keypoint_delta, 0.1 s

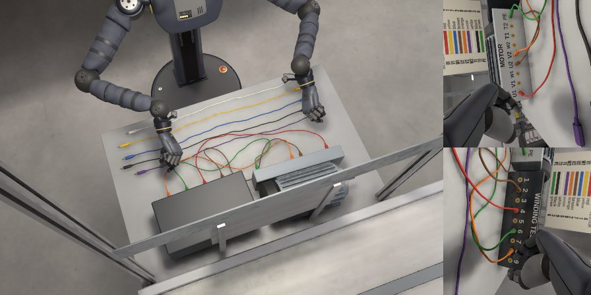R -235 1593 570, -40 62 -68, 84 -4 -54, 8, tips 15 31 125, 16 63 126, 6 43 74, -10 41 66, -21 39 59. L 369 1594 778, 72 62 -32, 37 4 93, 9, tips 15 -30 124, 16 -63 125, 6 -44 74, -10 -40 66, -22 -39 59. Base. Camera 1688, -1 93 38, 100 2 0

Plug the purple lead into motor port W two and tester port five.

R489501495480501520475500513t500500500i500499500m500500499l500500500 L495502500504501523514500530t500500500i500500500m500500500r500500500l500500500 B500500500
